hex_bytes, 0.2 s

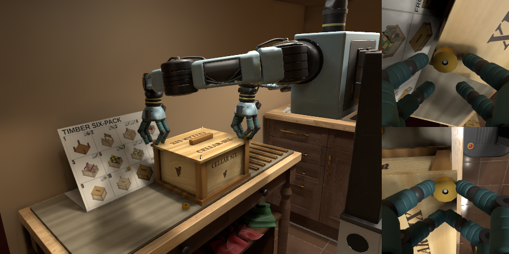R 198 336 1044, -6 100 -6, 69 0 -72, 19, tips 19 -17 130, 19 18 130, -19 4 126, -19 -6 127. L -150 335 1011, -3 100 -8, 93 0 -36, 36, tips 19 26 131, 19 -26 130, -19 -20 129, -19 21 129. Base. Camera 533, -1 27 96, 100 3 0

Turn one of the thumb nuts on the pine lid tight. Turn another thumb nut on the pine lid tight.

800800800800800800F6F8008008008008008008008008008008008008128508077A07F63CEAD07F97F280680081080D8007F4803800800800800800800
